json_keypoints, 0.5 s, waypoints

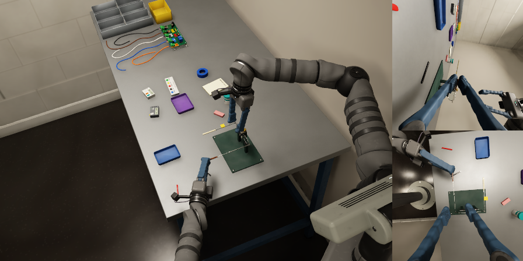R 570 -385 218, 8 14 -99, 86 -50 0, 40. L 635 -259 88, 41 -91 -1, 0 -1 100, 3. Camera 66 438 1288, 43 -51 -75, -83 -55 -10
{"right": {"points": [559.4, -401.2, 336.9, 543.7, -369.8, 218.3, 595.5, -399.9, 218.6]}, "left": {"points": [585.0, -149.4, 88.4, 634.6, -258.8, 99.2, 634.7, -258.6, 75.9]}}

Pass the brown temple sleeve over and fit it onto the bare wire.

{"right": {"points": [559.5, -401.3, 336.8, 543.8, -369.8, 218.3, 595.6, -400.0, 218.5]}, "left": {"points": [581.9, -152.3, 87.6, 632.5, -261.1, 97.9, 632.6, -261.1, 77.6]}}
